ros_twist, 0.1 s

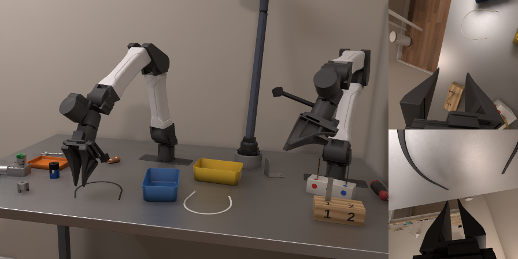R 469 -403 45, 65 10 -75, -14 99 1, 20. L 338 143 183, 51 -32 -80, -86 -13 -50, 60. Camera 1321 158 434, -94 -26 -23, -28 96 3

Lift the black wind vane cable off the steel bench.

right_twist: {linear: {x: -0.006, y: -0.004, z: -0.062}, angular: {x: 0.00, y: 0.13, z: 0.02}}
right_gripper: {position: 0.020}
left_twist: {linear: {x: 0.001, y: -0.111, z: 0.004}, angular: {x: 0.17, y: -0.14, z: -0.30}}
left_gripper: {position: 0.060}
